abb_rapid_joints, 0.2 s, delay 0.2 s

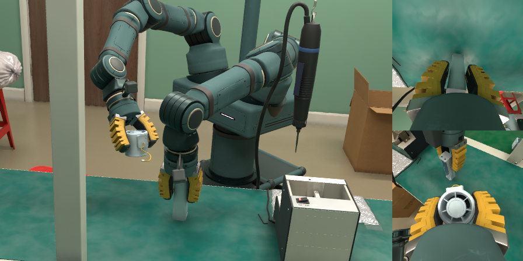R joints -19 75 17 51 13 39 103, 668 269 127, 9 75 -65, 100 -6 6, 52. L joints 34 67 42 39 125 -87 32, 669 426 69, -12 -8 -99, 61 -79 -1, 33. Torso joints 7. Camera 1327 1143 615, -64 -67 -38, -74 67 7
T_ROB_R: MoveAbsJ [-18.7,75.2,16.8,51.3,13.5,39.1,102.5], vmax, fine, tool0;
T_ROB_R: g_MoveTo 51.8;
T_ROB_L: MoveAbsJ [33.6,67.3,42.2,39.3,125.0,-87.3,32.4], vmax, fine, tool0;
T_ROB_L: g_MoveTo 32.6;
Set_torso [7.4];

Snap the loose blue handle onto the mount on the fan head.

T_ROB_R: g_MoveTo 42.6;
T_ROB_L: MoveAbsJ [33.7,67.4,42.2,39.3,125.0,-87.2,32.4], vmax, fine, tool0;
T_ROB_L: g_MoveTo 64.8;
